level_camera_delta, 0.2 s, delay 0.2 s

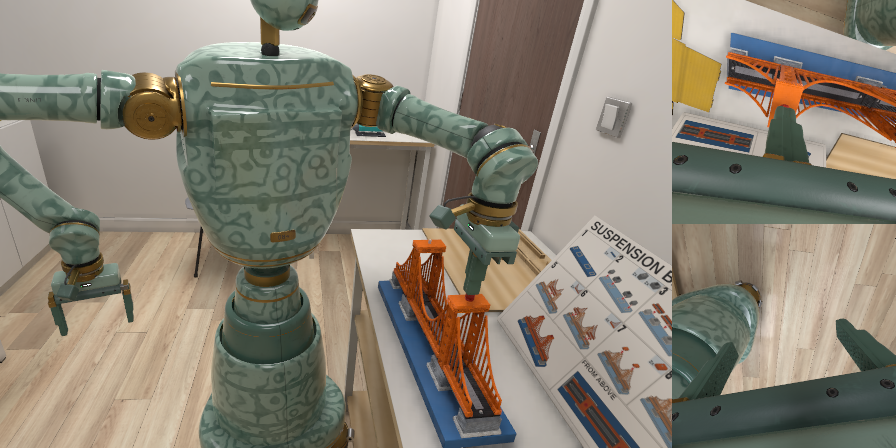R -462 587 686, 0 100 0, -92 0 -40, 110. L 240 375 562, 0 100 -1, -14 1 99, 0. Base. Camera 1376, 2 44 90, 100 -5 0

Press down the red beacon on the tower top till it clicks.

R501500499500500500500 L503497502501500500501 B500500500
